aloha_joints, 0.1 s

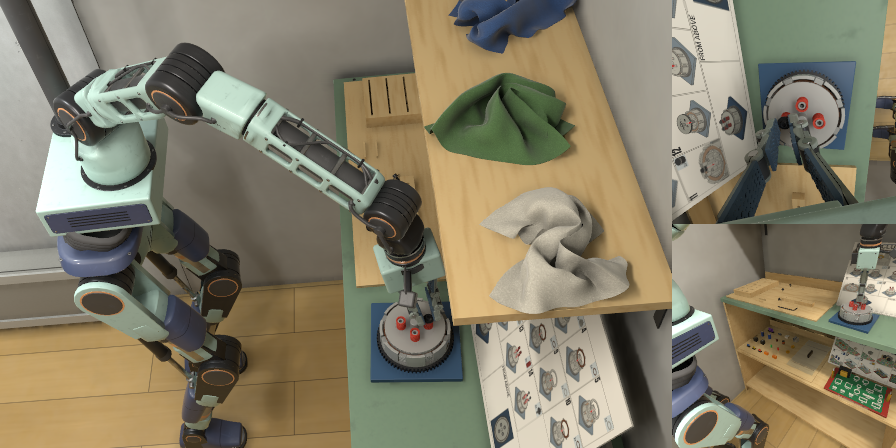R joints 43 52 12 66 -5 54 -132, 580 -380 962, 17 -1 -99, -98 -13 -17, 15. Torso joints 399. Base. Camera 476 -1106 2109, -2 63 -77, 99 -8 -9
[0.756, 0.908, 0.207, 1.157, -0.083, 0.948, -2.301, 0.11, 0.399, 0.000, 0.000, 0.000]

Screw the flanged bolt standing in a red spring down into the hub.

[0.821, 0.919, 0.321, 1.162, -0.186, 0.947, -2.734, 0.11, 0.399, 0.000, 0.000, 0.000]
